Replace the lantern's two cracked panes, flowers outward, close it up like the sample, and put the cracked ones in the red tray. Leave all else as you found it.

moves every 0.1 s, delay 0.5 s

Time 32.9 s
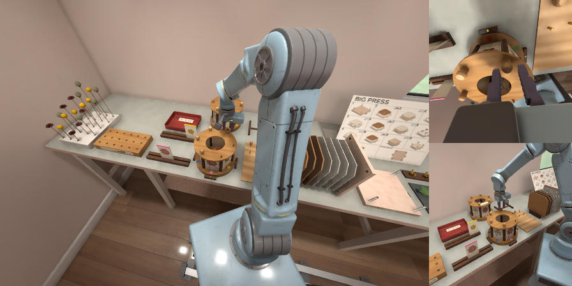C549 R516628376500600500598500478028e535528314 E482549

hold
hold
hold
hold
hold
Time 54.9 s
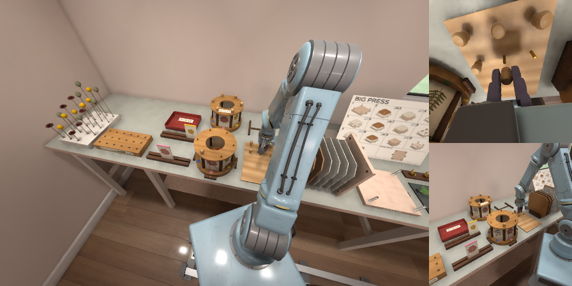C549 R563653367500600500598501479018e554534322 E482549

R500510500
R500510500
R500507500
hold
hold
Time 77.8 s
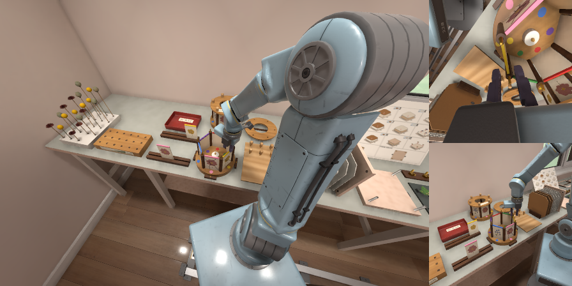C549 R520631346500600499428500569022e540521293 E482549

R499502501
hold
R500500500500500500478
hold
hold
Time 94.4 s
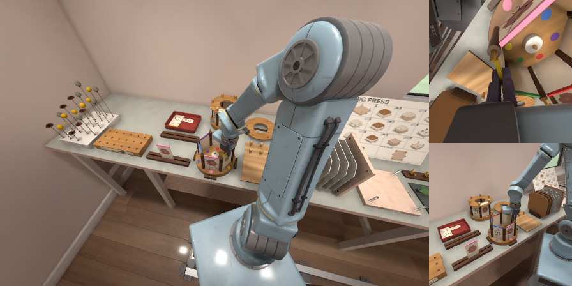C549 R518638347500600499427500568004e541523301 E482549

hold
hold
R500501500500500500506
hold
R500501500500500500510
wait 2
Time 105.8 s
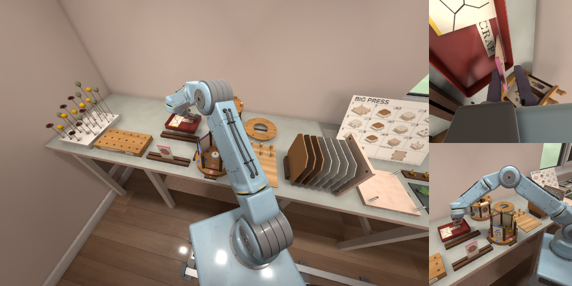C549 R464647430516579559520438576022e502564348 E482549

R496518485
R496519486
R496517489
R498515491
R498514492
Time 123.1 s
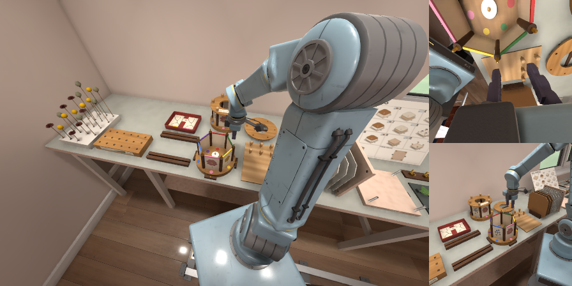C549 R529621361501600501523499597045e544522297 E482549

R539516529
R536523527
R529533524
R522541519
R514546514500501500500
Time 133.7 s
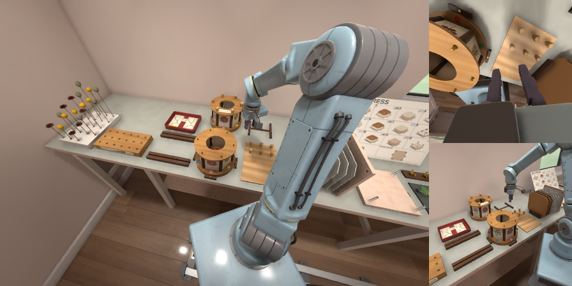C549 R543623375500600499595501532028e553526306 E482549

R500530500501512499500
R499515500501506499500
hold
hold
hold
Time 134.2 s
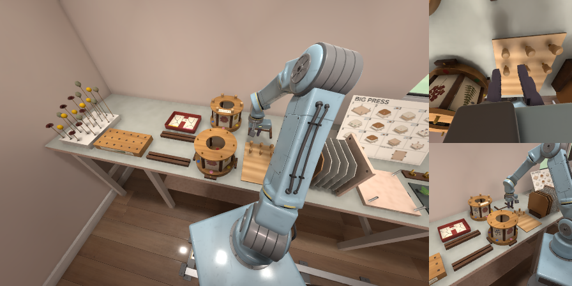C549 R552648384499600499599500484027e559539327 E482549

hold
R500510499
R500519499
R501522500
R502517500
R502510499
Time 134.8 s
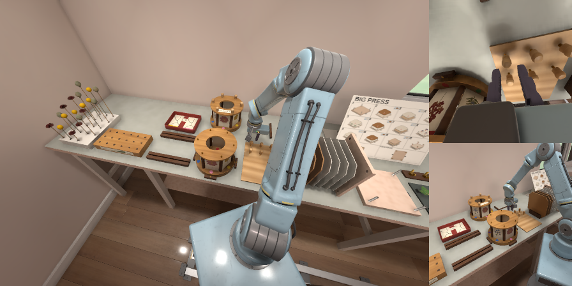C549 R552652384500600500598500479027e558540329 E482549

hold
hold
R500500500500500500473
hold
hold
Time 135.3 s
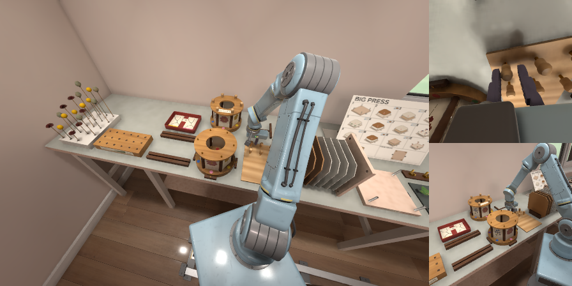C549 R552661384500600500598500479027e558544334 E482549

hold
hold
hold
hold
hold
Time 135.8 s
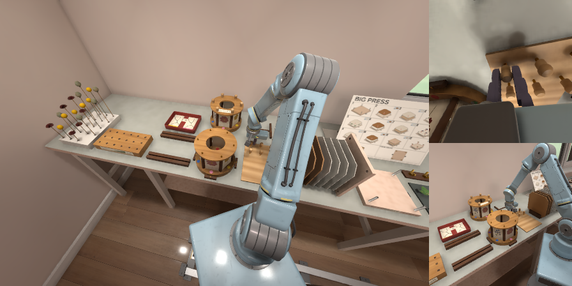C549 R552661384500600500598500479018e558544335 E482549

R500488500
R500475500e503488484
R500461499
R500452499
R496448496
R493449493
R485455486
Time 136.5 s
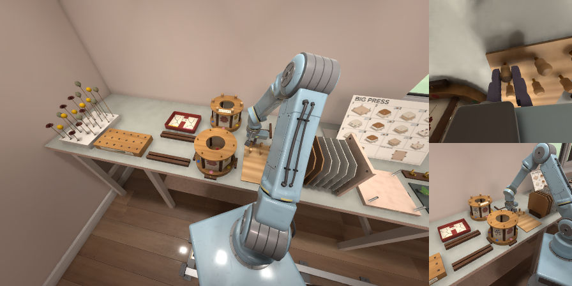C549 R552657383500600500598500479018e559542331 E482549

R478461478
R470471470
R466482466
R463493465
R462500463
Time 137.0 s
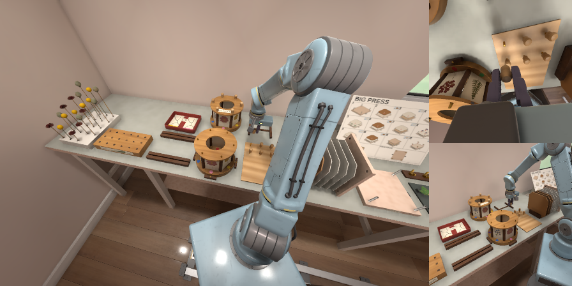C549 R550631381500600500598500479018e553530314 E482549

R462503462499500501500
R463503463
R463503463
R464503466
R472503473
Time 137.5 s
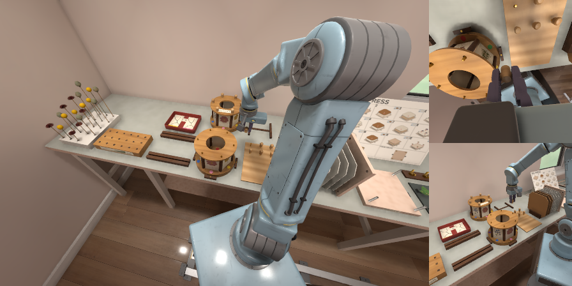C549 R535620366501600500598499479018e544523299 E482549

R480502480
R489500489
hold
hold
hold
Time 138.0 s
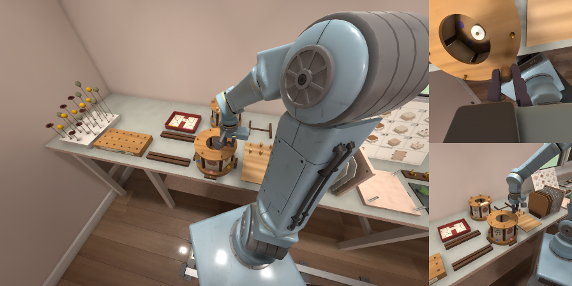C549 R513622344500600500598500478018e535519284 E482549

R500500500
hold
hold
R500509501
R500518501
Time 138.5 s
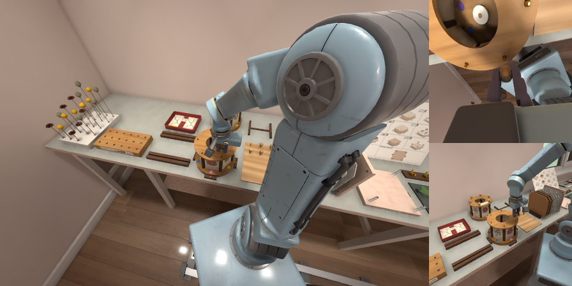C549 R509622340500600499598500479018e534519282 E482549

R500519501
R500514500
R500508500
hold
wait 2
R500504500
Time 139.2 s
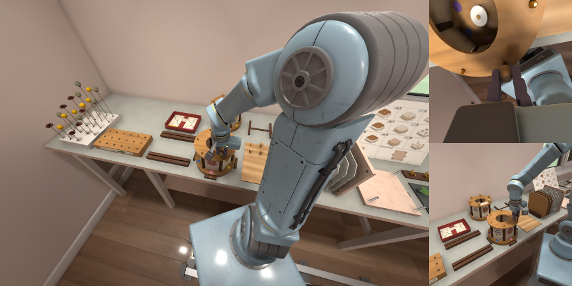C549 R509628341500600499598500479018e535520289 E482549

R500507500
R500509500
R500510501
R500510501500500501500
R500508500
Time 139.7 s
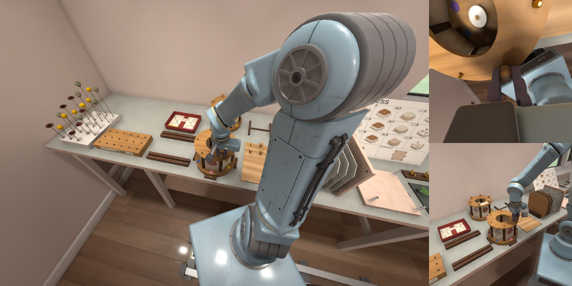C549 R509630341500600500598500479018e535521291 E482549

hold
hold
R500503500
R500499500
hold
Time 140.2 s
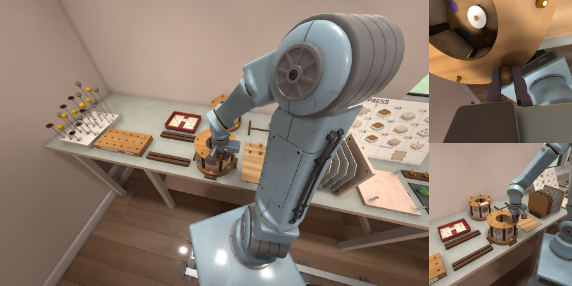C549 R508632341500600500598500479018e535521292 E482549

hold
R500499500500500500510
hold
hold
hold
hold
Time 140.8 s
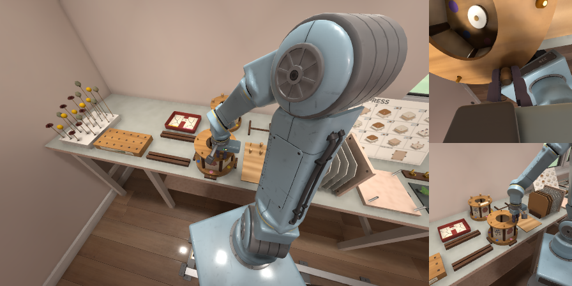C549 R508632341500600500598500479018e535521292 E482549

hold
R499488500
R500476501
R510471507
R522474515
R533485523
R540495528
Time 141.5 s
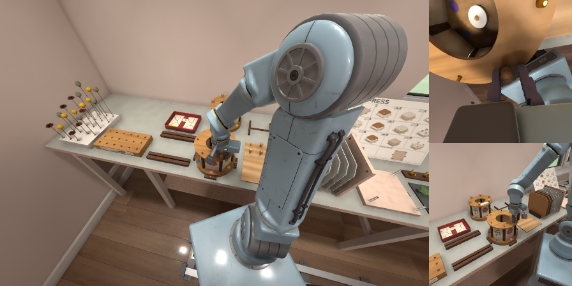C549 R508631341500600500598500479028e535520290 E482549

R543501530
R543501530e518504522
R544500530
R544500530
R541502528
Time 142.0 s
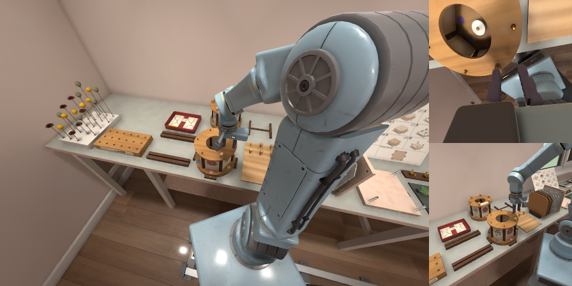C549 R519619348499600500598501479028e537520286 E482549

R541505528501500499500
R541513528
R538521527
R531532523
R523541517e524520532
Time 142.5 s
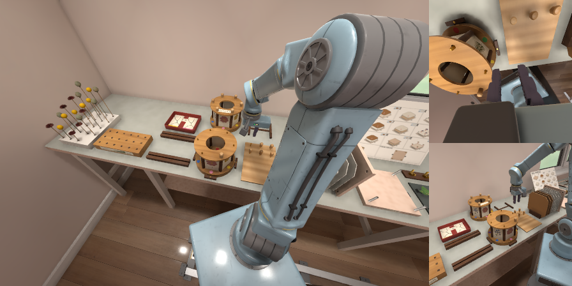C549 R543620365499600500598501479028e547523298 E482549

R513546510
R507547506
R501538503
R500528500
R499514499
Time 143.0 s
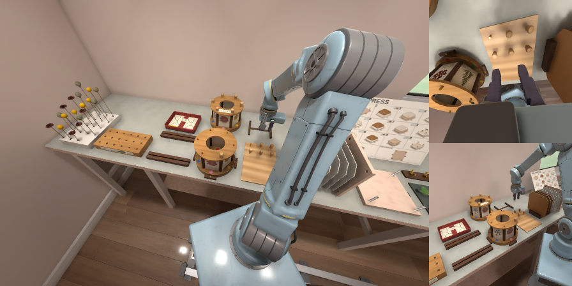C549 R562631378500600500598500479028e560532315 E482549

hold
R500500500
hold
hold
hold
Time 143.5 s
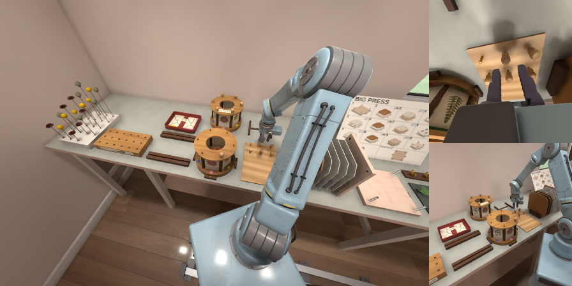C549 R565651380500600500598501479028e564539326 E482549

R500510500
R500519500
R501522500
R501518500
R501511500
hold
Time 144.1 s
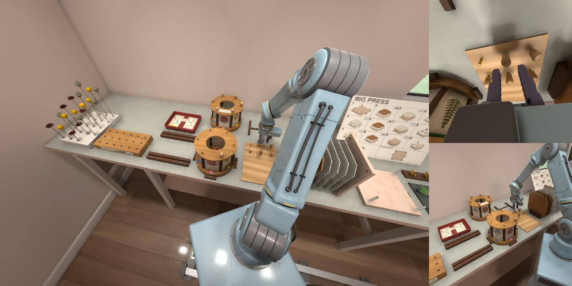C549 R565653381500600501598500479028e564540327 E482549

hold
R500499500500500500472
hold
R500500500
hold
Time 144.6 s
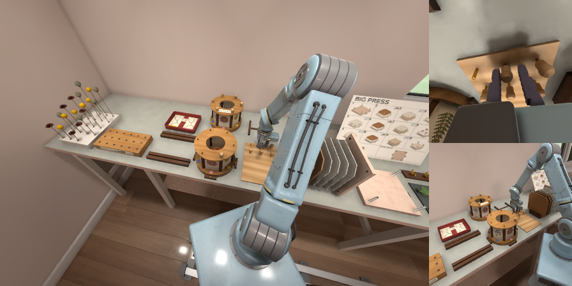C549 R565661380500600500598500479028e565544331 E482549

hold
hold
hold
hold
R499488500
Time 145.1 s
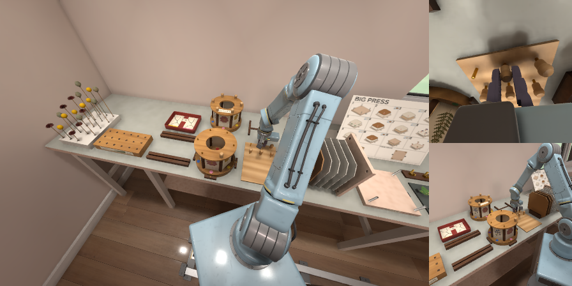C549 R566661380500600500598500479018e565544331 E482549

R499475500
R500461499
R500453499
R496449498
R491449495
R482455490
R474460485
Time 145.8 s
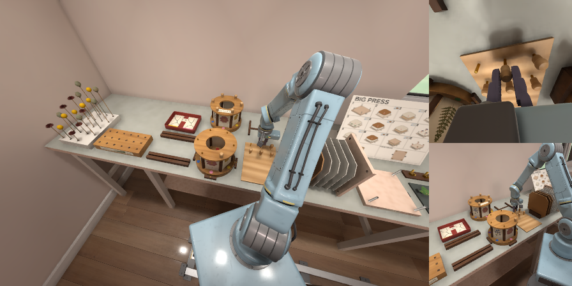C549 R565653380500600501598500479018e564539325 E482549

R465472480499500500500
R458483476
R455494474
R454499474
R454503474
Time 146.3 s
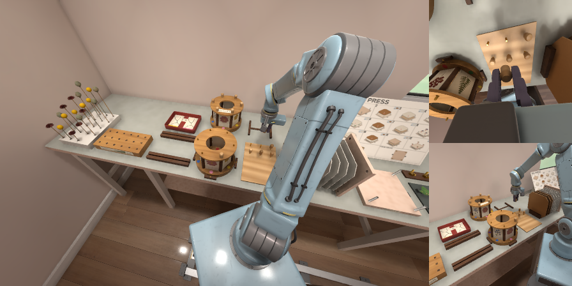C549 R560627377500600501598500479018e554527308 E482549

R458504476
R465503480
R476502486
R487501493
hold
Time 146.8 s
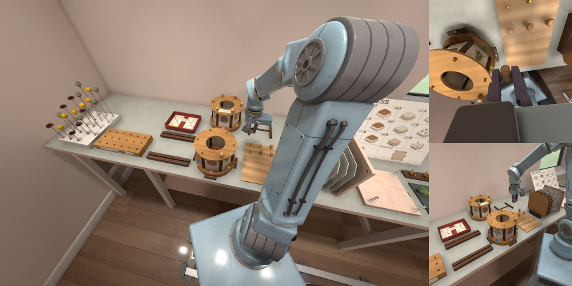C549 R537621364500600500598500479018e543522297 E482549

hold
hold
hold
R500509500
R500517500e506503513
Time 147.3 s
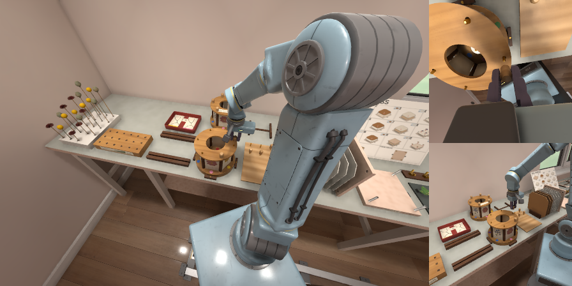C549 R523622356500600500598500479018e539521293 E482549

R500518500
R500514500
R500508500
R500503500
hold
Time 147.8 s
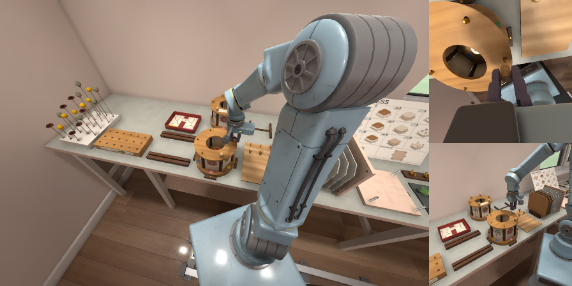C549 R523626356500600500598500479018e540522296 E482549

hold
R500503500
R500507500
R500509500
R500510500
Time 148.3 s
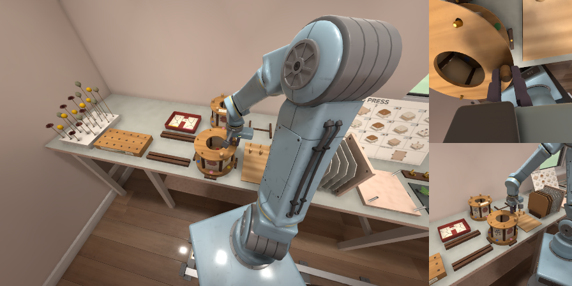C549 R523630356500600500598500479018e541523299 E482549

R500510500
hold
R500507500
hold
R500506500
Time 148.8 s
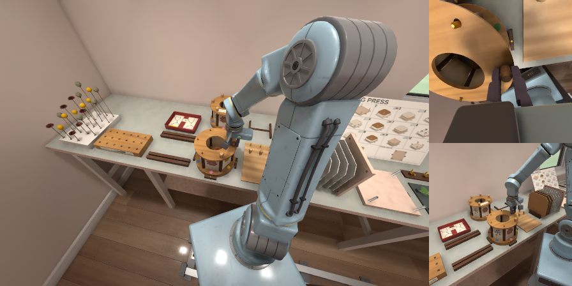C549 R523631356501600500598499479018e541523301 E482549

R500502500
R500499500
R500498500
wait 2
R500498500500500500510
hold
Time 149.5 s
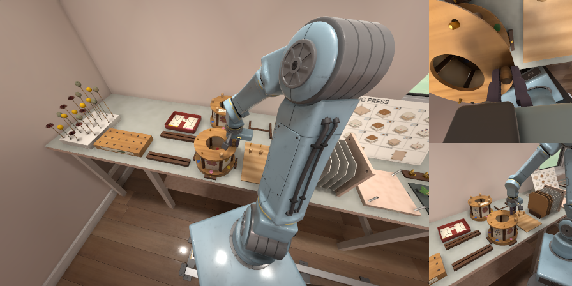C549 R523632356500600500598500479018e541523301 E482549

hold
hold
hold
hold
R499488500
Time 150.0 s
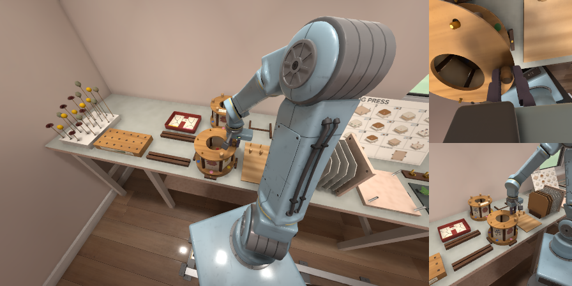C549 R523631356500600500598500479028e541523300 E482549

R501476501
R512472504
R526475511
R540485515
R546496517
R549501519
R550501519
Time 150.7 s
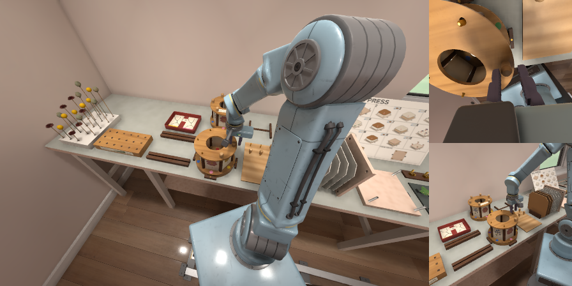C549 R523625356500600500598500479028e541521295 E482549

R550501519
R549504518e525509517
R547512518
R545521517
R536531514
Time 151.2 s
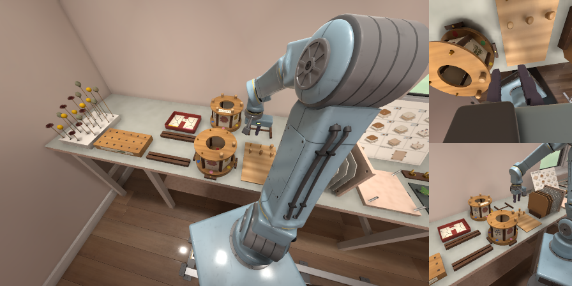C549 R546620365500600500598500479028e548523298 E482549

R527540511
R517547507
R508548504
R502540502
R500528501
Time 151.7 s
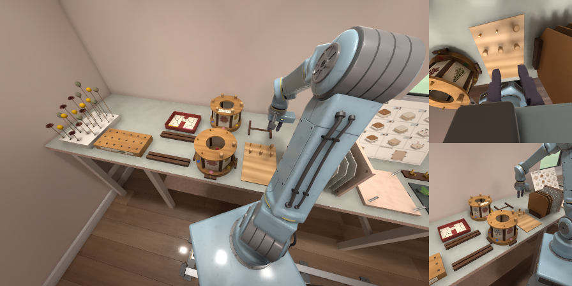C549 R572626375500600500598500479028e562530310 E482549

R499515500
hold
hold
hold
hold
